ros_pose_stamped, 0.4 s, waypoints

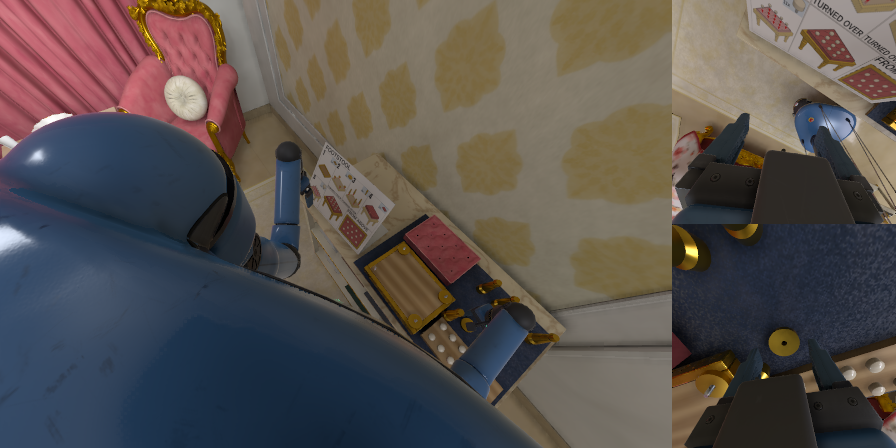R 430 -330 60, 0 0 -100, -54 -84 0, 66. L 427 447 230, 0 0 -100, 0 -100 0, 94. Base. Camera 84 37 945, 40 28 -87, 57 -82 0
right_pose: {position: {x: 0.4297, y: -0.3302, z: 0.0600}, orientation: {x: -0.960, y: 0.282, z: 0.000, w: 0.002}}
right_gripper: {position: 0.0665}
left_pose: {position: {x: 0.4274, y: 0.4474, z: 0.2297}, orientation: {x: -1.000, y: -0.001, z: -0.001, w: 0.001}}
left_gripper: {position: 0.0940}
base: {forward: 0.0000, left: 0.0000, turn_left: 0.000}

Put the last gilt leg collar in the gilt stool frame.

right_pose: {position: {x: 0.4298, y: -0.3299, z: 0.0261}, orientation: {x: -0.960, y: 0.281, z: 0.000, w: 0.002}}
left_pose: {position: {x: 0.4277, y: 0.4476, z: 0.2295}, orientation: {x: -1.000, y: -0.001, z: -0.001, w: 0.000}}
